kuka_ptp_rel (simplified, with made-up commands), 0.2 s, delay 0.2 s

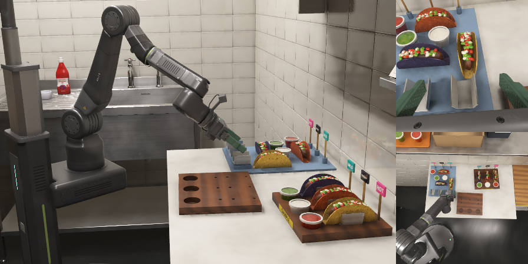R joints 67 36 82 57 29 -75, 358 -556 92, 63 -43 -64, -57 -82 0, 110. Torso joints 418. Base. Camera -702 -1663 561, 60 75 -27, 78 -63 -2

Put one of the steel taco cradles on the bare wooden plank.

PTP_REL {A1 0.28, A2 0.89, A3 0.07, A4 1.57, A5 -0.19, A6 -1.75}
GRIP(62.4)
